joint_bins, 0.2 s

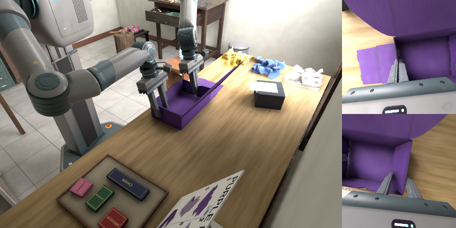R joints 66 29 -82 109 -123 89 -92, 586 -90 43, 21 1 -98, -17 -98 -5, 44. L joints 90 25 -117 95 75 -58 65, 662 116 32, 21 -4 -98, -18 -98 0, 2. Torso joints 735. Base. Camera 953 -717 617, -35 69 -63, 90 43 -4

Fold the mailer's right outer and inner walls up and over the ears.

127 130 127 129 127 127 128 63 128 128 128 128 128 128 128 0 128 128 128 128
